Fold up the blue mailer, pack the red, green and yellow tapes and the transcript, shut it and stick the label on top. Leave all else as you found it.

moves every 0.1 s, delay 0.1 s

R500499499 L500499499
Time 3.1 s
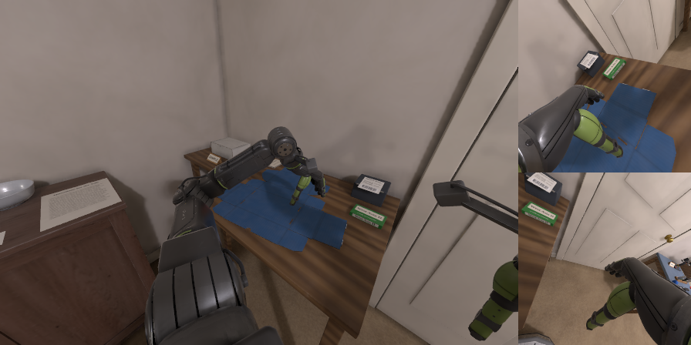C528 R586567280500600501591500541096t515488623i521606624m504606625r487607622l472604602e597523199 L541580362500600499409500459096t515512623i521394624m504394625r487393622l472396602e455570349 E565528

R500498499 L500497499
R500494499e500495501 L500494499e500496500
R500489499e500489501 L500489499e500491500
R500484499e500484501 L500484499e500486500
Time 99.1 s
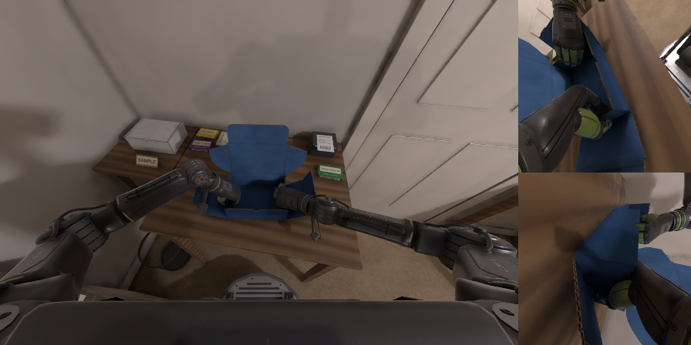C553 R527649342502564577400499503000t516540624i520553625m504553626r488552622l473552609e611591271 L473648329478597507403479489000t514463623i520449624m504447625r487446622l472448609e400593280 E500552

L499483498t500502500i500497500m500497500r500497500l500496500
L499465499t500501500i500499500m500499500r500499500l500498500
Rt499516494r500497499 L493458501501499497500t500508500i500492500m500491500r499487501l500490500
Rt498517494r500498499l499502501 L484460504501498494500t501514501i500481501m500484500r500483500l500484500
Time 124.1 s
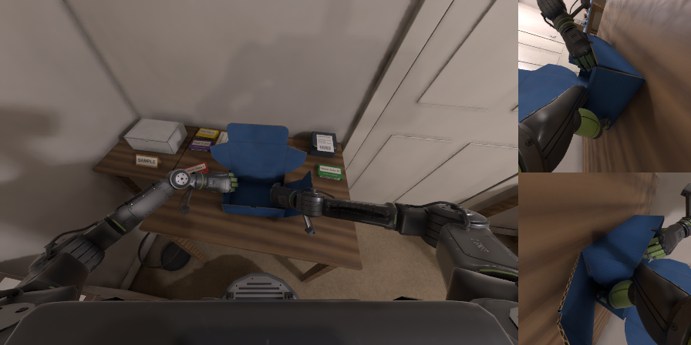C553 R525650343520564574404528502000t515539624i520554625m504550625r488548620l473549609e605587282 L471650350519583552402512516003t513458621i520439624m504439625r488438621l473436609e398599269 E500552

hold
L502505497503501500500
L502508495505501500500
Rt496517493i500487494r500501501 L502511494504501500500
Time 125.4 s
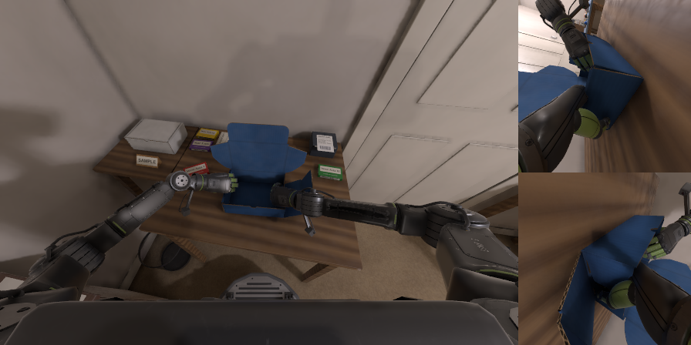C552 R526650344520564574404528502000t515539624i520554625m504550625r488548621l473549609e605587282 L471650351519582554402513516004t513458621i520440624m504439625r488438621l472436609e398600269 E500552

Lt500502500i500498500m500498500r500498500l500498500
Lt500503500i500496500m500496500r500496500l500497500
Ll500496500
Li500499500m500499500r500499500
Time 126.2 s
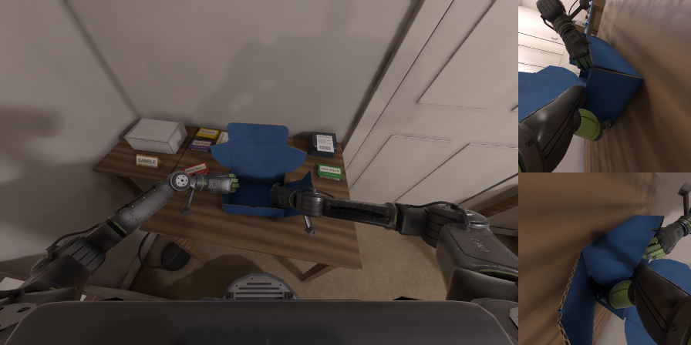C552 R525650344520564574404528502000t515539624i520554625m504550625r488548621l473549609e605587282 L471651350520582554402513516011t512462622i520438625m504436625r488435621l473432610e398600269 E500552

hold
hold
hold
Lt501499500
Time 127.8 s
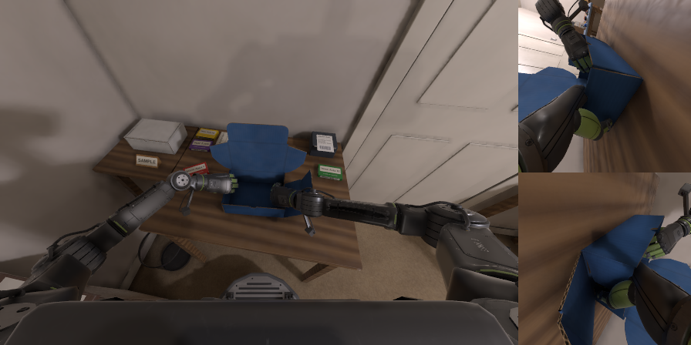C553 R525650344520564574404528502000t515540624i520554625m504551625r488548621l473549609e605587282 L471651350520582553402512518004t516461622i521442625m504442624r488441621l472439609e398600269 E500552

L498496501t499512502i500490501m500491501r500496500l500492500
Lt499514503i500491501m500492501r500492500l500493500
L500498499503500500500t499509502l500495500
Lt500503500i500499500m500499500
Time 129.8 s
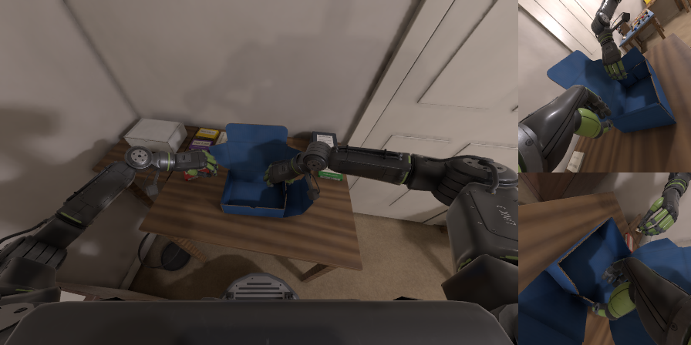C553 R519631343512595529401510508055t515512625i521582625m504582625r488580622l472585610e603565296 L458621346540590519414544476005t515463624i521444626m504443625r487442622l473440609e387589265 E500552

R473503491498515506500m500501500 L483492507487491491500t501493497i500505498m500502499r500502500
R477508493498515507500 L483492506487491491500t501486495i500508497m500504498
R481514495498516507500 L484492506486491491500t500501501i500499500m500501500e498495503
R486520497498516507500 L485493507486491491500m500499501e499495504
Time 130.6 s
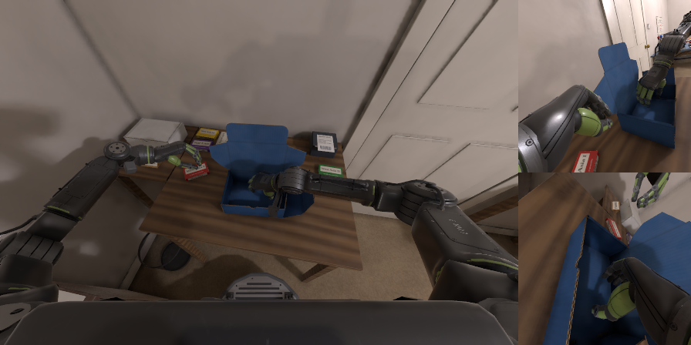C553 R503646340504598518414494550057t515511625i521583625m504583625r488583622l473585610e594583294 L445615352561579497437546438002t515462625i521444625m504444625r487444622l473441609e386587267 E500552

R497519499499507503500 L495497512487491491500
R500513499 L498499513486491491500
R501512499 L499500513486491491500
R503515498 L501501515487491491500
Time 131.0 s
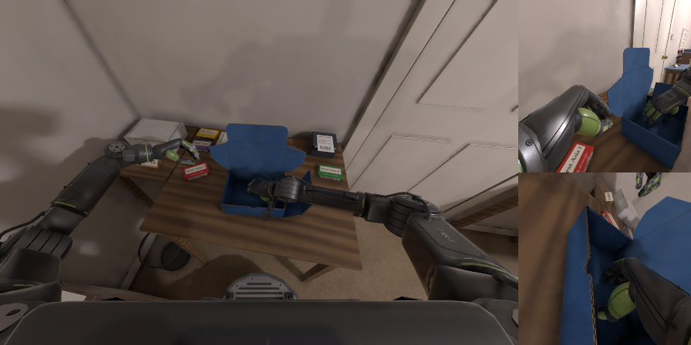C553 R501653340501599517419491558058t514509624i521583625m504583625r488583622l473585610e591592290 L444615358572568490452539421002t515462625i521444625m504444625r487444622l473441609e389588271 E500552

R504515498 L504502517487491491500
R505515499t503503500 L505503518487491491500
Rt504503500 L506503519487491491500
Rt505504501 L506503518487491491500
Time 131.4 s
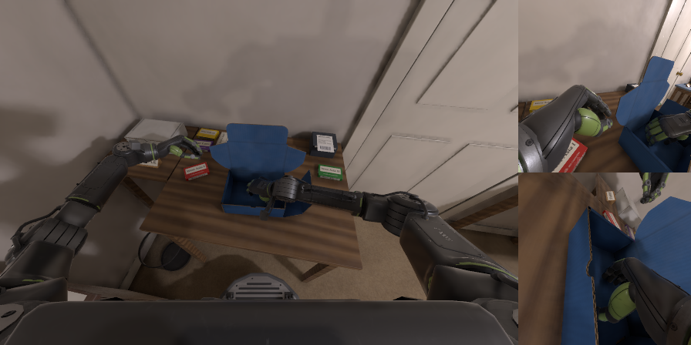C552 R501653340503599516419493558059t512508624i521583625m504583625r488583622l473585610e589592292 L445615366583555488469527409002t515462625i521444625m504444625r487444622l473441609e393589276 E500552

Rt506504501 L506503517486491491500
Rt506505501 L506503515486491491500
Rt506505501 L508503513487491491500
Rt507506502 L515502509489493493500
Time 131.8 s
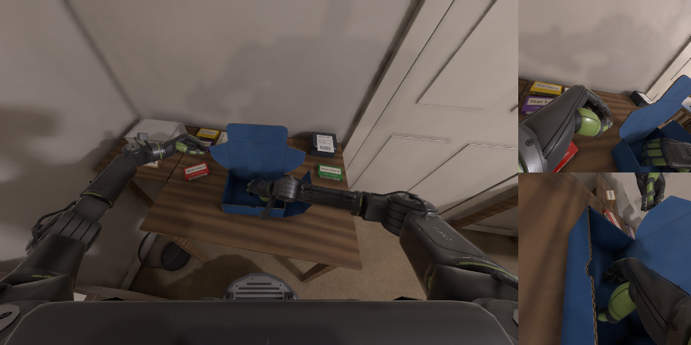C552 R501653340503599516419493558059t513509623i521583625m504583625r488583622l473585610e589592292 L448617373591540489484510402002t515462625i521444625m504444625r487444622l473441609e398590280 E500552

L532503502493496496500e502504499
L538503497
Rt507507501 L523501497
Rt508507501 L507500499
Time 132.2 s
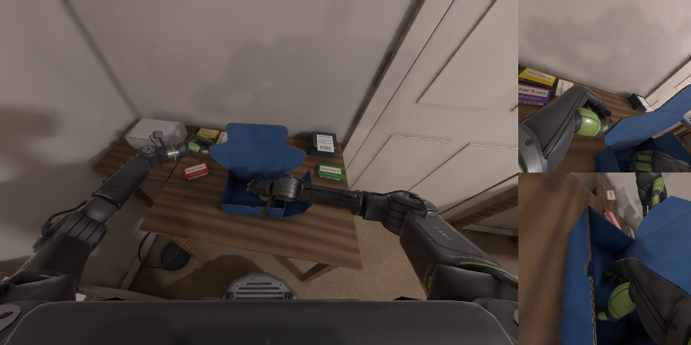C552 R501652341503599516419493558058t513509625i521583625m504583625r488583622l473585610e589591292 L460617373594534490489502401003t515462625i521444625m504444625r487444622l473441609e399592281 E500552

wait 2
Rt508507500
Rt508508500
hold
Rt509508500 L501500501
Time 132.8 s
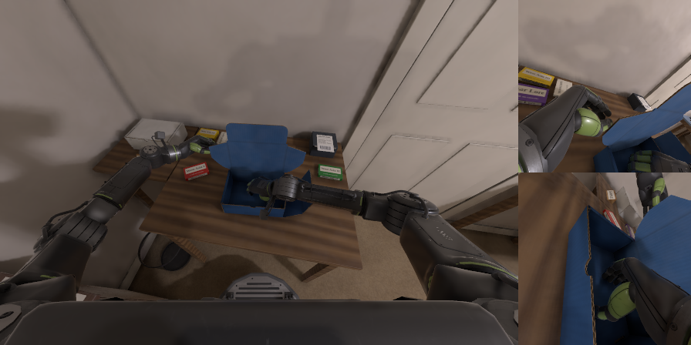C552 R501653341504599516419493558058t514510624i521583625m504583625r488583622l473585610e589591292 L461617373594534491489502401003t515462625i521444625m504444625r487444622l473441609e399592280 E500552

hold
hold
R503513499 L499499486500499500500
L497500472
R503512498t508508500 L497500472
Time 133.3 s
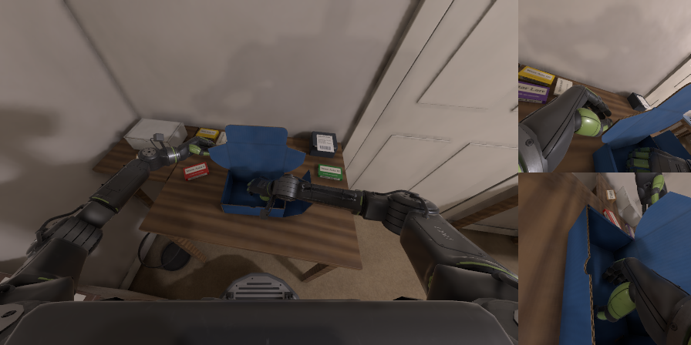C553 R501653341504599516419494558058t515510624i521583625m504583625r488583622l473585610e589591292 L460617369594534492490502400002t515461625i521444625m504444625r487444622l473441609e397593278 E500552

L500499479
Rt508509500 L504500480t500502500
L508501478t500503500
Rt507509501 L514500478t500504500
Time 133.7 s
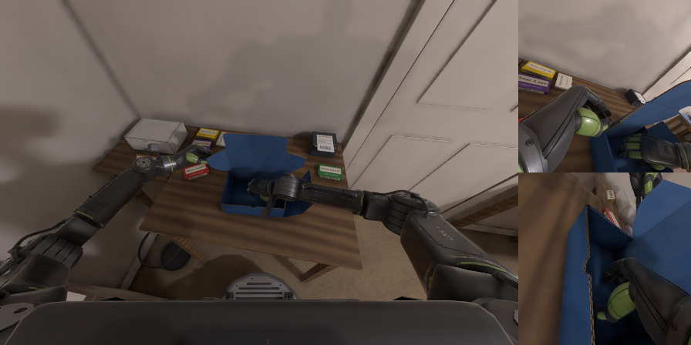C553 R502653341503599516419493558058t516510624i521583625m504583625r488583622l473585610e589591292 L460618359594534492491502400000t515459624i521444625m504444625r487444622l473441609e391593268 E500552

L519499479e492496490
L523500483t501506502
L526500489t501507502
Rt507510500 L527500495t502507502
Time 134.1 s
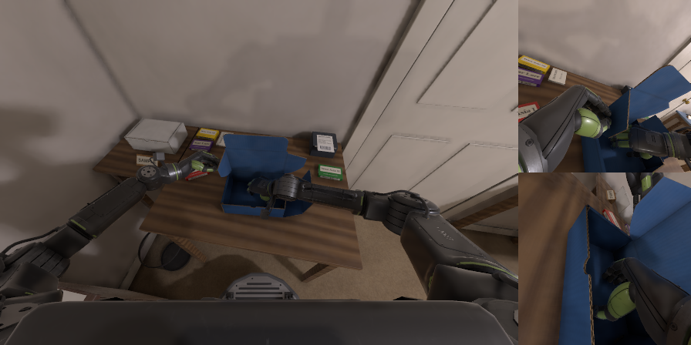C552 R502653341503599516419493558058t516510625i521583625m504583625r488583622l473585610e590591292 L469618351594534492491502400003t515463624i521444625m504444625r487444622l473441609e388592264 E500552

L526499499t501502501
Rt507510500 L519500501t500498500
Rt506510500 L509500503
L492500501
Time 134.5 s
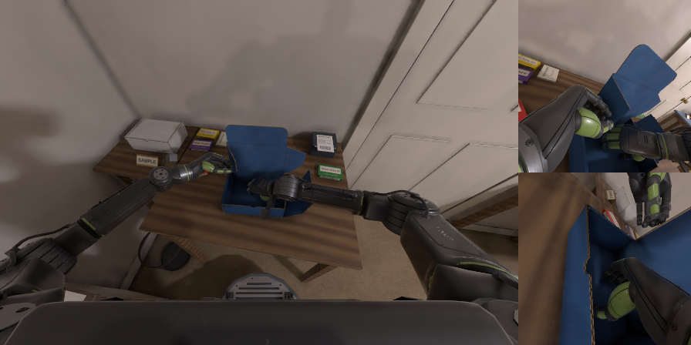C552 R502653341503599516419493558057t516510625i521583625m504583625r488583622l473585610e589591292 L476618351594534492490502400004t515464625i521445625m504444625r487444622l473441609e389593266 E500552

L478500500i500498501
L470500505t500499500
R502513498 L471499511
Rt506509499 L483499509
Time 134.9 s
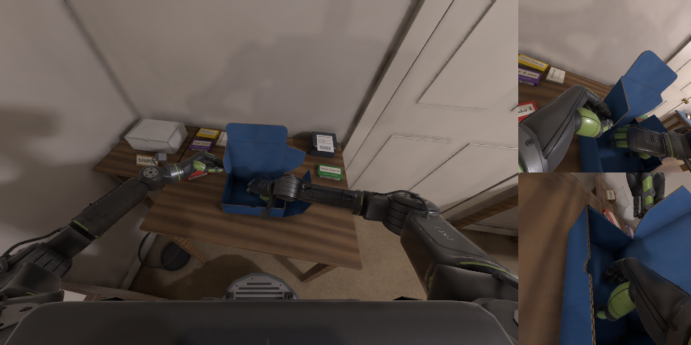C552 R502653341503599516419493558057t515511625i521583625m504583625r488583622l473585610e590591292 L465618353594534492491502400004t515462625i521444626m504444625r487444622l473441609e388593264 E500552

L495499504
hold
Li500501500
R502510498t506505501i500504500m500505500r500505500l501501500 L500500498500500501500t500506500i500495500m500494500r500494500l500495500
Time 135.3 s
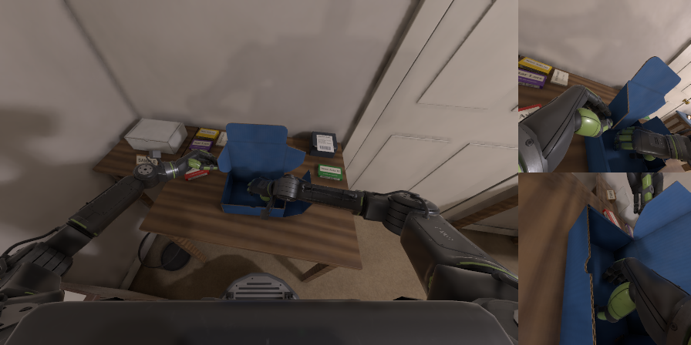C552 R502653341503599516419493558057t515511624i521583625m504583625r488583622l473585610e589591292 L463618354594534492490502400003t515462625i521444626m504444625r487444622l473441609e388593264 E500552

R502502498t506504501 L495499491503502507500t500521500i500485500m500484500r500485500l498484500
R502491498t506505501i500502500m500502500r500502500l500502500 L490499483505504513500t500525499i500485500m500486500l500484500
R502471497t505503501 L489497479506505515500t500517499i500487500m500487500r500490500l500488500e479474490
R505452496t498507500i500494500m500494500r500495500l499495500 L489496477506505516500t500504500r500493500
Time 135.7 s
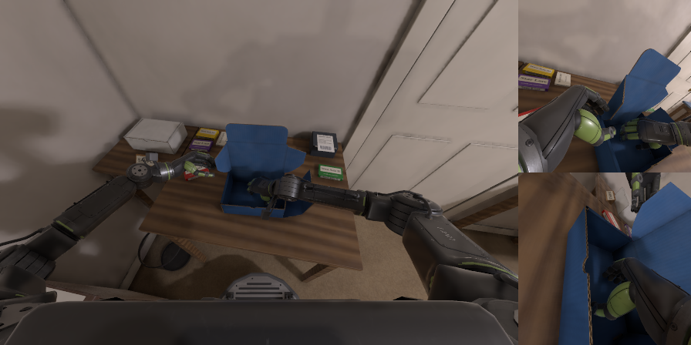C553 R502650339503599516419493558056t520515625i521586625m504586625r488587622l473587609e591591290 L460618348588546490486505401038t515482624i521430626m504430625r487430622l472426610e384589261 E500552

R514449494501498501500t495503499i500498500m500499500r500494500l500495500e521471506 L491496477507505516500t500497500r500495500
R523455493500496500500t496513498i500493500m500497500r500494500l500496499e527468502 L494498478507505516500m500499500
R535465494498494500500t497500500m500495500r500495500l500497499 L498499481506505516500t500498500
R545473494497491501500i500495500m500495500r500495500l500496500 L502500483506505516500t500505500i500494500m500495500r500494500l500494500
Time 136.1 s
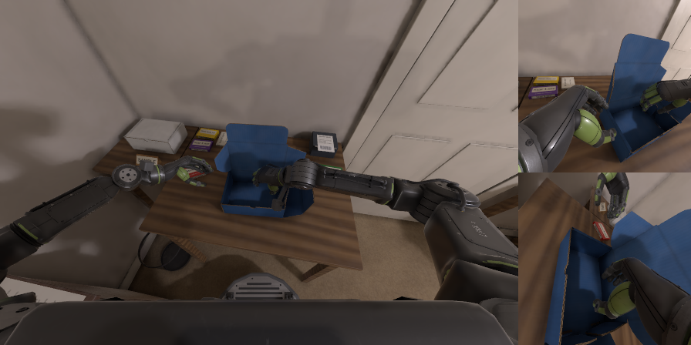C553 R512628337501599517416492554041t516524624i521579625m504582625r488580622l473581609e604576291 L456618338571569490476511404042t515482624i521425626m504425625r487424622l472423610e375574256 E500552

R549478493497490501500i500496500m500495500 L507501484506505516500t500508500i500492500m500492500r500492500l500492500
R548479493498491501500t499500500i500495500m500495500r500495500l500495500 L511502485506505516500
R548482494498491503500i500495500m500495500 L515504486506505516500m500497500
R547488496498492506500t500502500i500499500m500499500 L519505488506505516500t500501500
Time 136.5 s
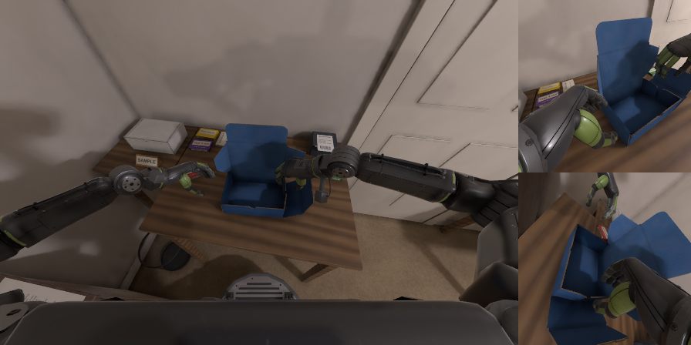C553 R533619334496599513409491541039t515520624i521574625m504575625r488574622l473575609e620564279 L459620332552585493465513407057t515489624i521418626m504417625r487417622l472415610e374571257 E500552

R543495498500493511500t501512498i500495499m500498499 L523504490506505516500
R541500499501494515500t501504500i500497500m500499500 L524505491506505516500
R541503500501494517500t500498500i501500500m500498500 L525506491507505516500
R539505500502495517500i500502501 L525506491507505516500
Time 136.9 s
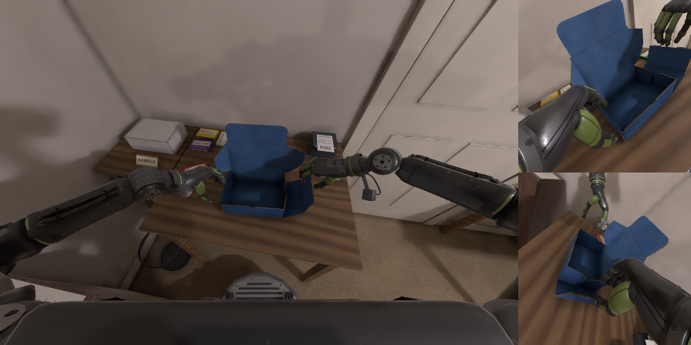C553 R551619334475596512410472533031t515525624i521571625m504573625r488573622l473575609e628562263 L468623328529596499455513411057t515489624i521417626m504417625r487417622l472415610e379578264 E500552

R531510500502496515500i500502500 L524506492506504515500
R522517500502496511500 L524506494506504515500
R509524500501497506500t500499500 L523508499506505514500e527517525
R500527499 L523509507505504512500e530514527
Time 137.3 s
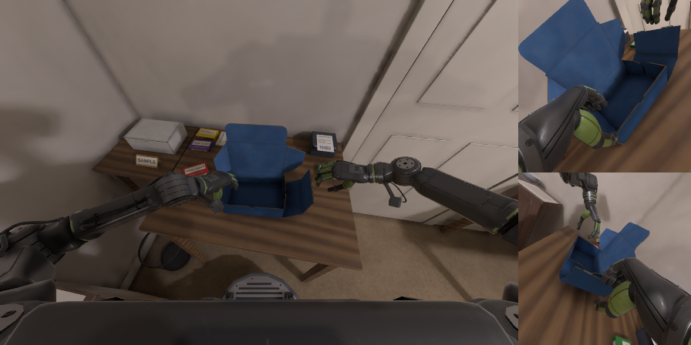C553 R560624334459590513414457527036t515522624i521572625m504573625r488573622l473575609e628566259 L477626326510599506448511415057t515489624i521417626m504417625r487417622l472415610e386586271 E500552

R497518499500500500500 L523511522503502507500
L522515532
L515525530
L509536522501500500500
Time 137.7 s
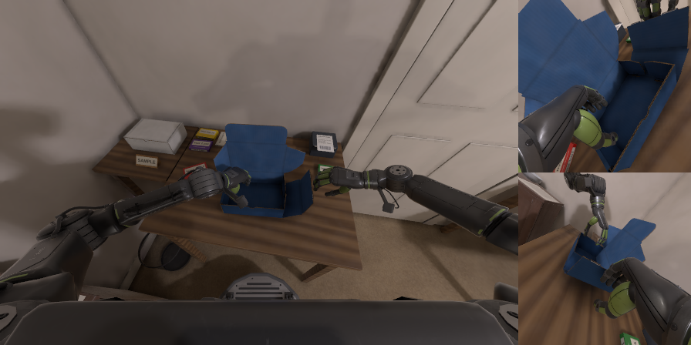C553 R559631334458590513414456527036t515521624i521573625m504573625r488573622l473575609e626571260 L487635338501600510445509417057t515489624i521417626m504417625r487417622l472415610e402593282 E500552

L503544512
L500545505
L498533501
L498519499
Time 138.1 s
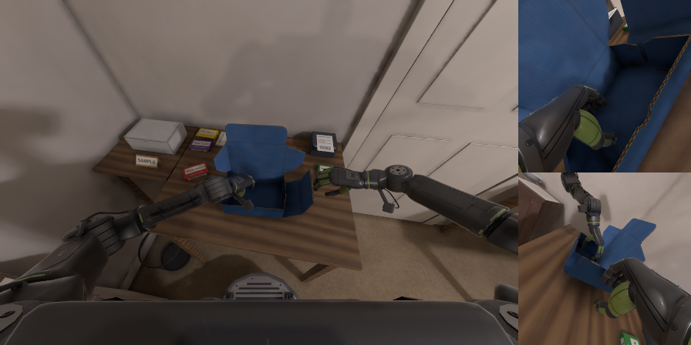C553 R559631334458590513414456527036t515521624i521573625m504573625r488573622l473575609e627571260 L489652342501599510445509417057t515489624i521417626m504417625r487417622l472415610e407599280 E500552

L499512499
L498515498
L497516498
Lt503497501
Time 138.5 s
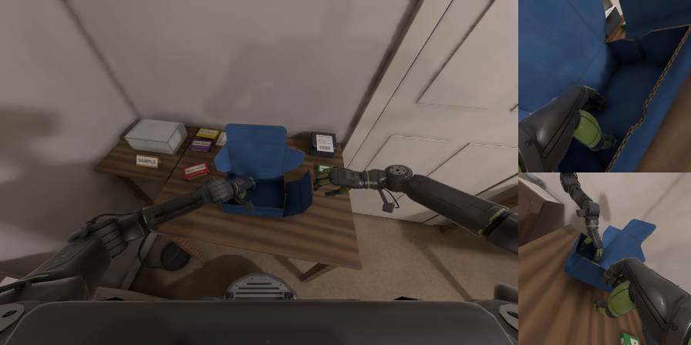C552 R559631335458590513414456527036t515521624i521573625m504573625r488573622l473575609e626571261 L490653343501599510445509417059t513492623i521417626m504417625r487417622l472415610e408600281 E500552

hold
L495515498t504496502
Lt505495502
hold
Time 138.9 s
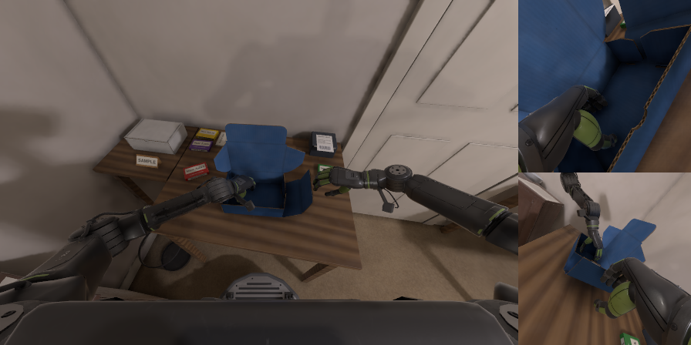C552 R559631335458590513414456527036t515521624i521573625m504573625r488573622l473575609e626571261 L490653343500600509445508417059t513491624i521417626m504417625r487417622l472415610e408600282 E500552

R499499501 Lt506495501
Lt506495501
Lt506494501
R499499501 Lt506494501
Lt507494501
hold
R495500501501500502500t500494500i500506500m500506500r500506500l500506500 Lt507493500
R488500501502500505500
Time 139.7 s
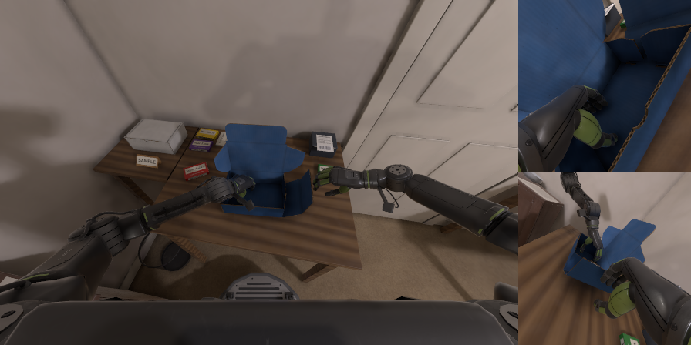C552 R559630335457589514415455527039t515520624i521574625m504574625r488574622l473576609e626571261 L489653343500600509445507417058t514491625i521417626m504417625r487417622l472415610e408599282 E500552

R480502503504498507500t500490500i500509500m500510500r500510500l500508500 Lt507493500
R473503505508494507500m500508500e488524506
R468504508510491505500i500504500m500507500e483527510 Lt507493500e498503494
R464502511511491504500m500502500l500503500e480525516
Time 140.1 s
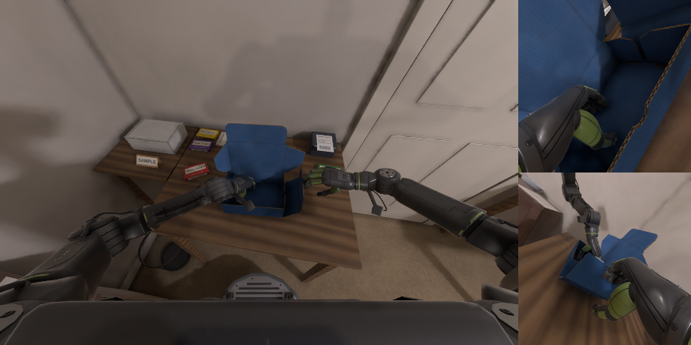C552 R549631336448583518418445517057t515511624i521582625m504583625r488584622l472584609e623577262 L489653343500600509445507417058t514490624i521417626m504417625r487417622l472415610e408599282 E500552

R463502513512491504500t500501500i500500501m500499500r500499500l500501500e479521519 Lt508493501
R465506514511490503500t500501500i500499500m500497500 Lt508492501
R469509512509492500500t500504500i500496500m500495500r500495500l500496500
R473511510509497497500t500504500m500495500l500496500
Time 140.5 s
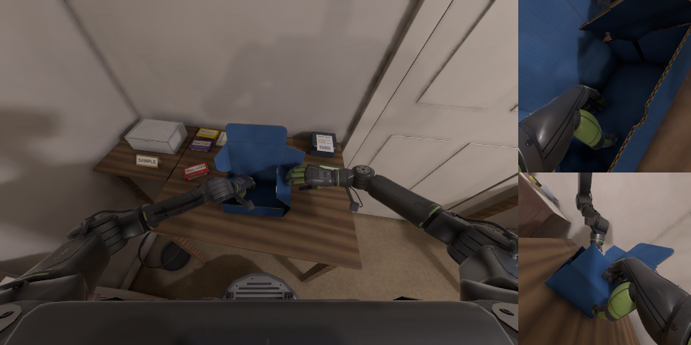C552 R534633342441577524420440496056t515511624i521582626m504583625r488583622l472585609e614587270 L489653343500600509444507417058t515490624i521417626m504417625r487417622l472415610e408598283 E500552

R481510507507501494500t500505500i500498500m500499500r500495500l500495500 Lt507491501
R490508503505503492500t501511499i500494500m500499500r500496500l500496500
R495506502503503491500t501517497i500491499m500497499l500497500 Lt507491500
R496506502502503491500t501513498i500492499r500497500l500498500
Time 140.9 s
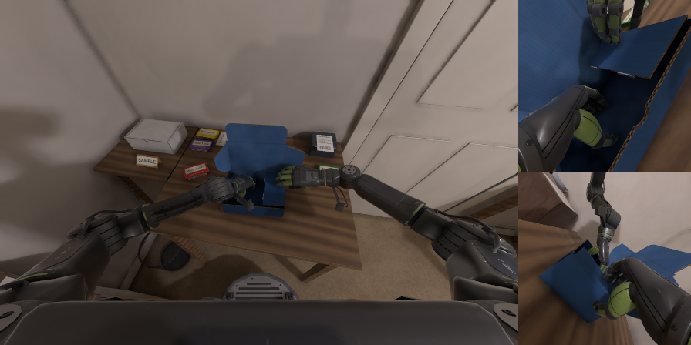C552 R527637344450580532414450491040t516524623i521578625m504579625r488577622l472578609e610589274 L489653343500600509444507417058t515490625i521417626m504417625r487417622l472415610e408598283 E500552

R496506503502504490500t500499500i500498499m500499500
R497507502502504489500m500501501l500499500e504485509
R497506502501504489500t500498501i500496500m500497500r500497500l500497500
R497506502501504489500m500496500r500495500l500495500
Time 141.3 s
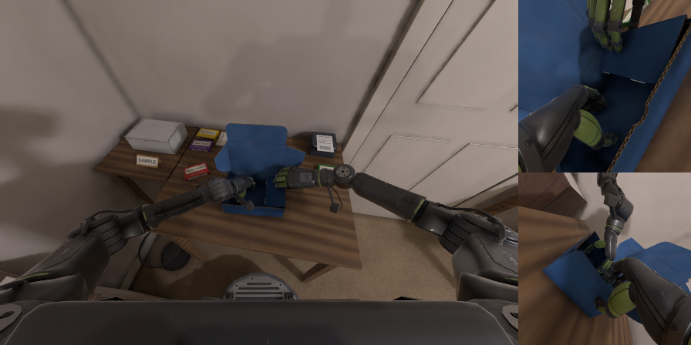C552 R526639345463585537408462494038t516524623i521577624m504578625r488575622l472577609e612585276 L489653343500600509444507417057t515489624i521417626m504417625r487417622l472415610e408598283 E500552

R498505501501503492500t500503500
R499502501500502496500t500502500i500496500m500498500l500497500
Rt500502500m500498500r500498500l500498500 Lt507491501
Ri500497500l500498500
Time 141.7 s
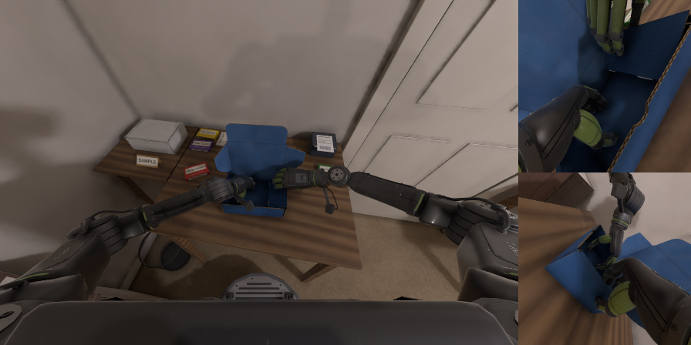C552 R526640345473588539404471498031t516527623i521573625m504574625r488570622l472572609e612580280 L489653343500600509444507417057t515490624i521417626m504417625r487417622l472415610e408598283 E500552

Rt500502500i500496500m500498500r500498500l500498500
R500503501499501498500t500503500 Lt507491500
R498506502499502494500l500499500
R497508502499503492500m500499500r500499500
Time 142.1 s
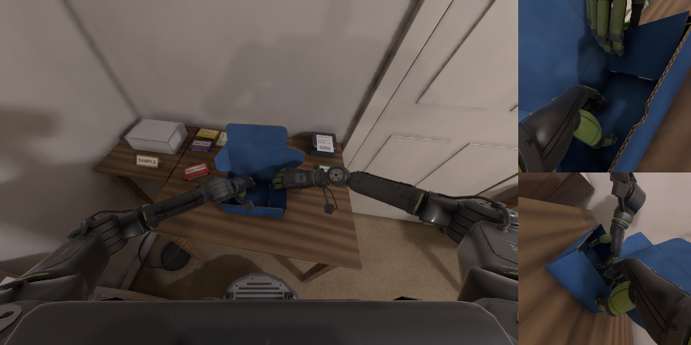C552 R525641345477589539403475499027t516529623i521572625m504572625r488568622l472570609e612578282 L489653343500600509444507417057t515489625i521417626m504417625r487417622l472415610e408598283 E500552

R496508502499503491500t500502500i500496500m500498500r500498500l500498500
R497508501499503493500t500503499i500495500e494484516
R499508501499502495500t500505499m500498500r500498500l500498500
R499509501499501496500t501507498i500495499m500497500l500498500
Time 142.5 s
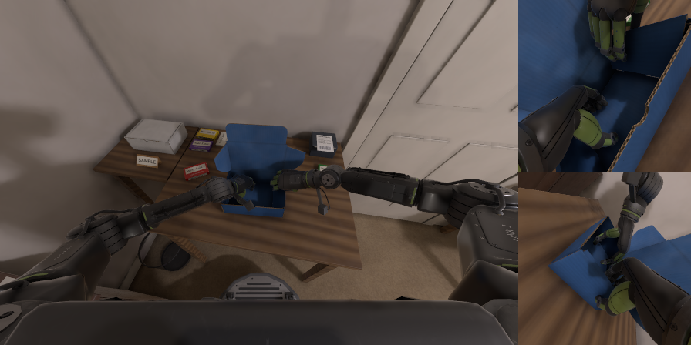C552 R525644345487591539401484503024t515530623i521569625m504570625r488566622l472568609e610573287 L489653343500600509444507417057t515490624i521417626m504417625r487417622l472415610e408598283 E500552

R499509501500502497500t501508498i500495499r500498500
R500510501500501498500t501509498i500494499m500498500 Lt506491500
R501511501t502509498i500494499m500498500l501499500
R502512501t502510498i500493499
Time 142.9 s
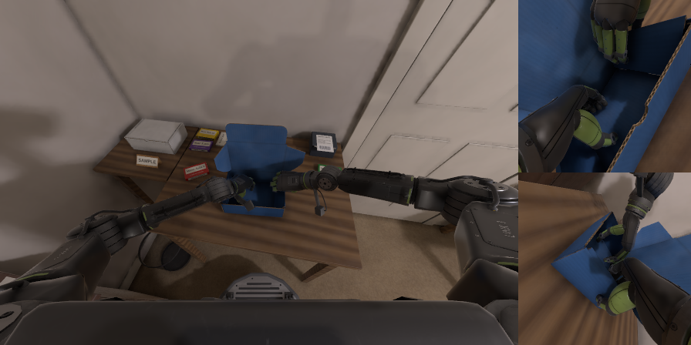C552 R525646346490591539401488505021t515532623i521568625m504567625r488564622l472567609e609572289 L489653343500600509444507417057t515489624i521417626m504417625r487417622l472415610e408598283 E500552

R502512500499500500500t502511497i500492498m500497499r500499500l500499500
R502511500t502512497i500491498m500497499r500497499l500498500
hold
R501507500499499500500
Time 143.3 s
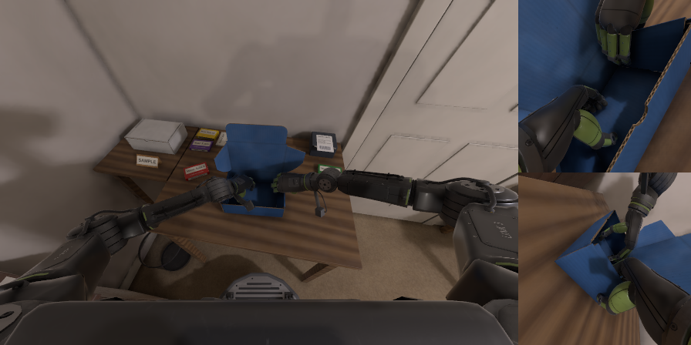C552 R525648346490591539401487505016t514534622i521566624m504565624r488563622l472565609e608573289 L489653343500600509444508417057t515489624i521417626m504417625r487417622l472415610e408598283 E500552

hold
hold
Lt507491500
Rt504516494i500490497m500496499r500496499
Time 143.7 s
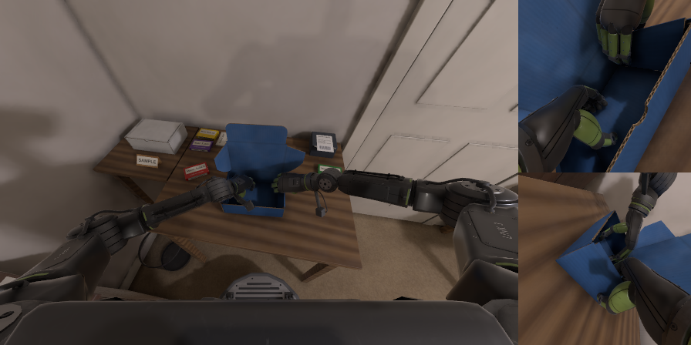C552 R526648346489591539401487504015t514535622i521565624m504565624r488563622l473564609e608574289 L489653343500600509444508417057t515489624i521417626m504417625r487417622l472415610e408598283 E500552

R502508500t505517494i500489497
R503508500t505518493i500488497m500495499l500499500
Rt505518494m500495499r501496499
Rt505517494i499488497r501495498
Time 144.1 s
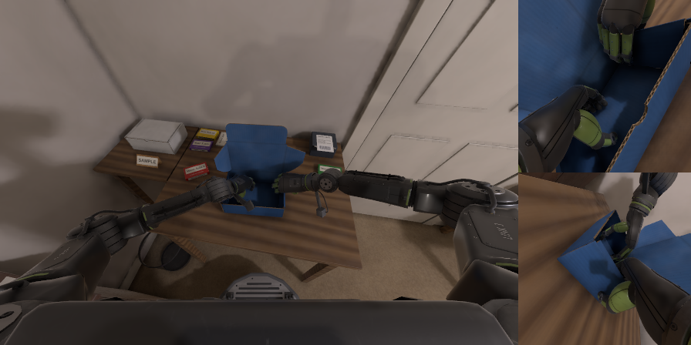C552 R526649346489591540401487504009t515539621i521563624m504563624r487562621l473563609e609574288 L489653343500600509444508417057t515489624i521417626m504417625r487417622l472415610e408598283 E500552

Rt505518493i499488496m500495498l500499500
Rt506519492i499487496m500494498l500498500
Rt506520492i500486496m500494498
Rt506521491 Lt507492501
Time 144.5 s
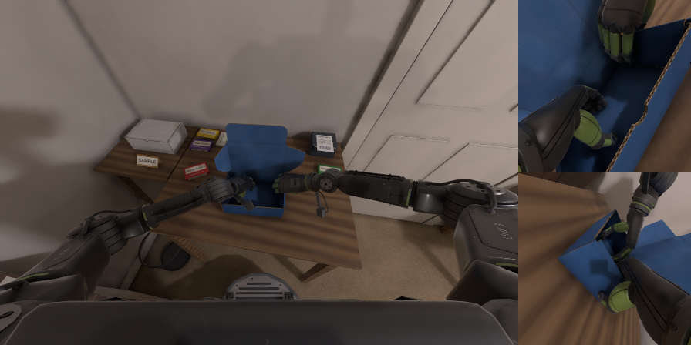C552 R526649346490591539401487504007t514539621i520561624m504561624r488561621l472562609e609574288 L489653343500600509444508417057t515489624i521417626m504417625r487417622l472415610e408598283 E500552

Rt507522490i500486495m501494498
R499507500502501499500t507523490r500495499l500498500
R499508498508500499500
R498508497513499499500
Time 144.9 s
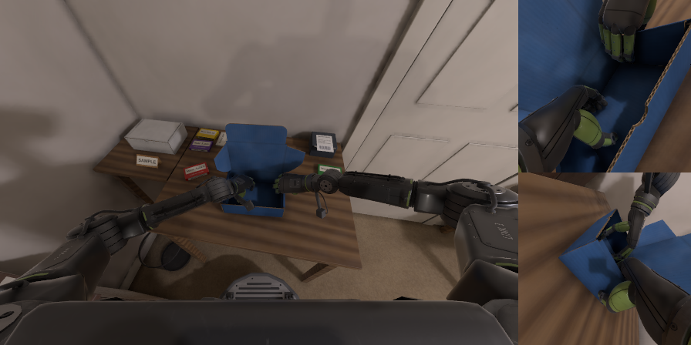C552 R527649346491589545401488503004t515541621i521559624m505560624r488560621l472562609e609574288 L489653343500600509444508417057t515490625i521417626m504417625r487417622l472415610e408598283 E500552

R497508497514500499500r500494498 Lt507491500
R498509498511500499500
R498511499t504524488r501496499
R498512500r501496499
